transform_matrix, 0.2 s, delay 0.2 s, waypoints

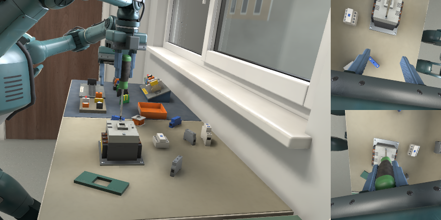R 411 13 235, 0 1 -100, 89 46 1, 29. L 385 144 175, 3 -46 -89, -100 -8 1, 68. Base. Camera 377 -850 402, 19 94 -29, 98 -16 12
right matrix: -0.464 0.886 0.004 0.411 0.886 0.464 0.006 0.013 0.004 0.007 -1.000 0.235; gripper: 0.029
left matrix: 0.075 -0.997 0.033 0.385 -0.883 -0.082 -0.462 0.144 0.464 0.006 -0.886 0.175; gripper: 0.068
base: 0.000 0.000 0.000

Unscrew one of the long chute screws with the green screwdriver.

right matrix: -0.965 0.261 -0.003 0.411 0.261 0.965 0.011 0.013 0.006 0.010 -1.000 0.233; gripper: 0.000
left matrix: 0.075 -0.997 0.033 0.385 -0.883 -0.082 -0.462 0.143 0.464 0.006 -0.886 0.175
